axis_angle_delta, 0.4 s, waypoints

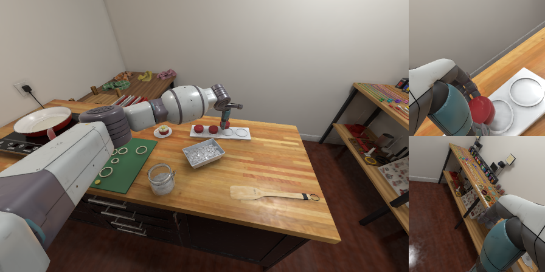R 422 -584 1308, 0 0 -100, 69 -72 0, 119, tips 21 -14 152, 30 130 154, 6 130 155. L 900 52 976, 0 0 -100, -100 7 0, 50, tips 22 -22 153, 30 -94 155, 6 -91 154. Base. Head 12 41. Camera 149 18 1525, 74 15 -66, 20 -98 0

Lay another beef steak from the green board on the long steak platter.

right position: 0.0 -0.1 -0.1; thumb: 0.0 0.0 0.0
left position: -0.1 -1.0 -1.1; gripper: 3.6; thumb: 0.0 -0.6 -0.1; index: 0.0 0.4 -0.1; middle: 0.0 0.2 -0.1
base: 0.0 0.0 0.0
